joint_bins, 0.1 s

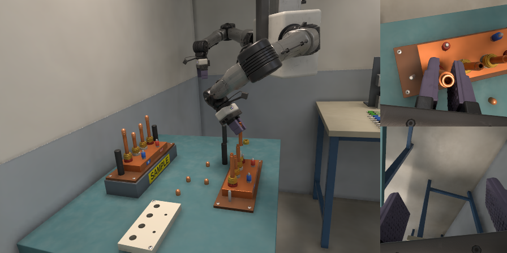R joints 5 103 -12 138 -87 76 -135, 308 -399 323, 0 0 -100, 0 -100 0, 94. L joints 85 42 -117 121 91 -100 31, 322 260 180, -41 49 -76, 77 64 0, 14. Torso joints 499. Base. Camera 675 1198 519, -16 -94 -30, -98 19 -8

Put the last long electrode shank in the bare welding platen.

128 128 128 128 128 128 128 255 127 127 128 127 127 129 128 0 128 128 128 128
